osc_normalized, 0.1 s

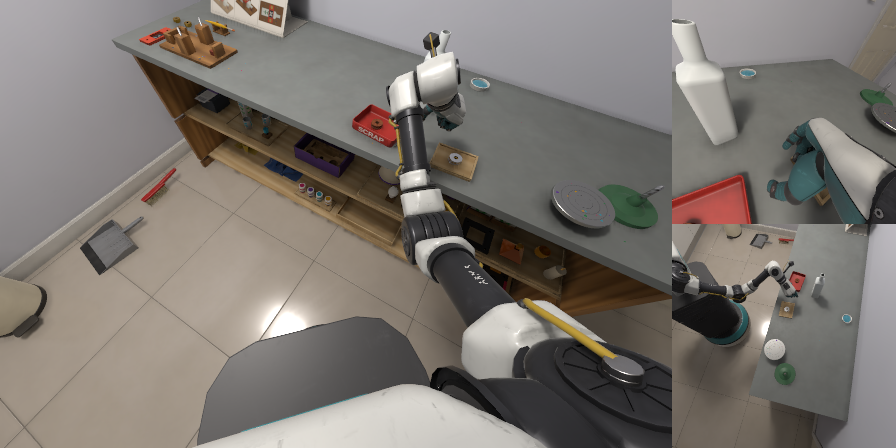R 647 -436 83, 43 1 -90, -4 -100 -4, 33, tips 15 13 124, 15 80 125, 6 43 74, -10 40 66, -22 39 59. Base. Camera 141 -21 512, 48 -15 -87, -23 -97 4

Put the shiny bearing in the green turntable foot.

[-0.114, -0.070, -0.022, -0.008, -0.003, -0.037, 0.31, 0.000, 0.000, 0.000, 0.000, 0.000, 0.000, 0.000, 0.000, 0.000, 0.000, 0.000, 0.000, 0.000, 0.000, 0.000, 0.000, 0.000, 0.000]
